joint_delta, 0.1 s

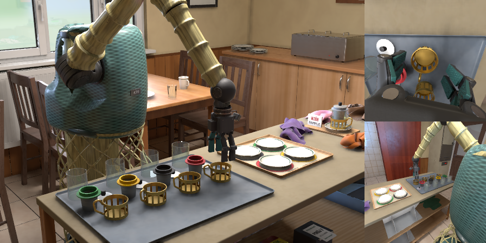R joints 137 -7 6 101 2 -37 -55, 755 -105 105, -1 0 -100, 89 -45 -1, 92. Torso joints 619. Base. Camera 1636 -1311 669, -63 72 -29, 75 66 -1

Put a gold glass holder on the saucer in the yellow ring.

R483499499500498520501500
